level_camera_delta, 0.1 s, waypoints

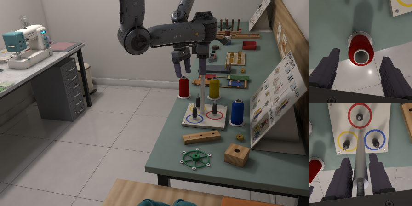R 177 457 1135, 0 100 0, -16 0 -99, 29. L 114 553 1360, 11 99 -10, -68 0 -74, 66. Base. Camera 688, -3 47 88, 100 7 0

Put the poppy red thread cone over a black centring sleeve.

R500500499500427500500 L500500499500499500500 B501500500
